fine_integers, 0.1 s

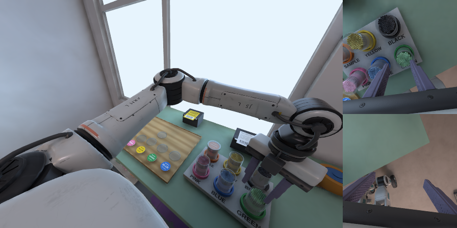R 330 -400 273, 0 0 -100, -42 -91 0, 128. L 447 22 126, 0 0 -100, -23 -97 0, 54. Base. Camera 131 66 502, 58 63 -52, 73 -68 0
32969,-40006,27261,30647,-6747,-15,12800,44717,2161,12646,-31183,3585,25,5411,0,0,0

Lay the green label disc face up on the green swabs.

32951,-39981,27314,30642,-6746,-9,12800,43207,6707,13446,-31205,3587,45,6011,-4,4,1
